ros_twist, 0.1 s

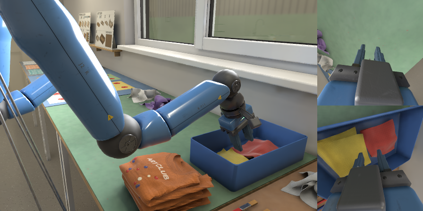R 647 -229 852, 45 0 -89, 89 -3 45, 40. L 363 271 847, 34 0 -94, -94 0 -34, 30. Base. Camera 41 -688 1209, 51 80 -32, 84 -54 0

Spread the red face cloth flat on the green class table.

right_twist: {linear: {x: 0.000, y: 0.006, z: -0.033}, angular: {x: -0.07, y: -0.49, z: 0.02}}
right_gripper: {position: 0.040}
left_twist: {linear: {x: 0.000, y: 0.000, z: 0.000}, angular: {x: 0.00, y: 0.00, z: 0.00}}
left_gripper: {position: 0.030}
cmd_vel: {linear: {x: 0.000, y: 0.000}, angular: {z: 0.00}}
